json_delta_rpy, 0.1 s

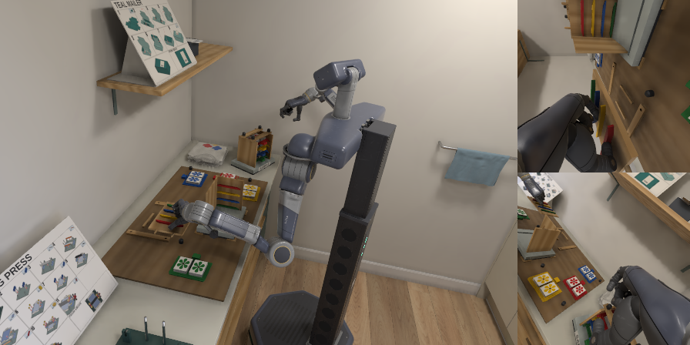R 401 -379 357, 18 18 -97, 69 68 26, 32, tips 16 15 109, 15 80 109, 6 44 74, -10 40 66, -22 39 59. L 461 431 162, 70 26 -67, -35 94 -1, 24, tips 16 -21 107, 16 -75 108, 6 -45 62, -10 -43 56, -22 -42 51. Base. Camera -316 1287 1024, 40 -78 -48, -86 -50 9

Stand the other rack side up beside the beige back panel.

{"right": {"position": {"x": -0.1, "y": -0.5, "z": -0.1}}, "left": {"position": {"x": -0.1, "y": -0.4, "z": 0.2}, "grip": 0.10}, "base": {"forward": -0.7, "left": -3.9, "turn_left": 2.0}}
